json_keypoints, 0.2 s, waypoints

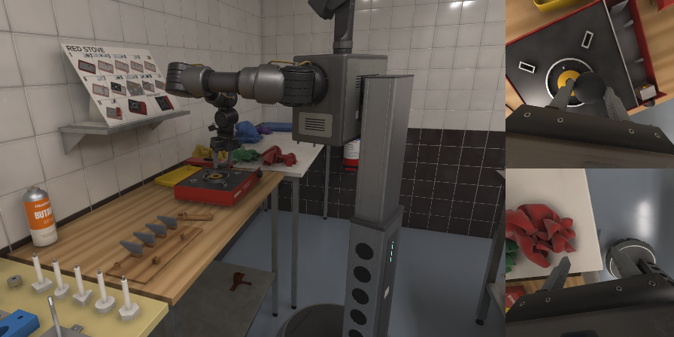R 403 -381 133, 16 -6 -98, -93 -34 -13, 76. L 508 139 130, 25 -7 -97, -28 -96 0, 57. Camera -444 1059 513, 62 -73 -30, -77 -64 -2
{"right": {"points": [384.0, -373.1, 251.0, 448.1, -364.6, 139.1, 358.6, -397.1, 126.6]}, "left": {"points": [478.1, 147.2, 245.6, 496.8, 102.4, 129.4, 518.3, 175.9, 129.8]}}

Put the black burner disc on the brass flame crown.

{"right": {"points": [383.8, -373.8, 250.7, 447.9, -365.4, 138.8, 358.5, -397.8, 126.3]}, "left": {"points": [479.5, 176.3, 234.3, 503.8, 138.6, 118.1, 516.5, 204.2, 118.7]}}
